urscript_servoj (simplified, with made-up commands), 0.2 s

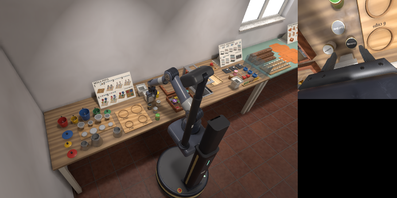R joints -13 57 75 0 47 13, 568 116 136, 1 0 -100, 0 100 0, 73. Torso joints 589. Base. Camera -594 764 1510, 62 -33 -72, -46 -89 1
servoj([-0.2249, 0.9964, 1.3092, -0.0066, 0.8283, 0.2332])
rq_move(87)
set_torso([0.589])
set_base([0.000, 0.000, 0.0000])

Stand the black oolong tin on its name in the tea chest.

servoj([-0.2537, 1.0485, 1.2855, 0.0020, 0.8000, 0.2541])
